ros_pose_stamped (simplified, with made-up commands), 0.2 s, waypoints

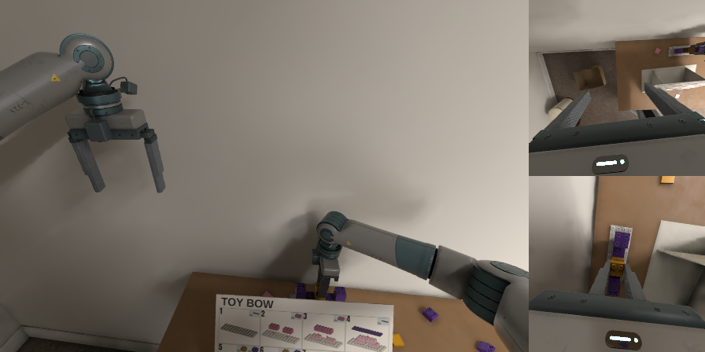R 646 -176 859, 0 0 -100, -100 6 0, 30. L 598 313 1279, 0 0 -100, 0 -100 0, 128. Base. Camera 148 3 1569, 86 1 -50, 2 -100 0
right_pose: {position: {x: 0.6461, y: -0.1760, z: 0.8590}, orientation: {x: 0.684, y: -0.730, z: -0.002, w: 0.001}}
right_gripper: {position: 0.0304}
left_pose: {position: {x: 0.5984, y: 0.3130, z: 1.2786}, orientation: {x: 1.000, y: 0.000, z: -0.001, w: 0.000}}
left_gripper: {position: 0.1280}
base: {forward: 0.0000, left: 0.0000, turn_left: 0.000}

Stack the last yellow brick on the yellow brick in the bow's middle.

right_pose: {position: {x: 0.6456, y: -0.1759, z: 0.8560}, orientation: {x: 0.684, y: -0.730, z: -0.001, w: 0.000}}
right_gripper: {position: 0.0000}
left_pose: {position: {x: 0.5987, y: 0.3123, z: 1.2785}, orientation: {x: 1.000, y: 0.000, z: 0.000, w: 0.000}}
base: {forward: 0.0007, left: 0.0005, turn_left: -0.001}
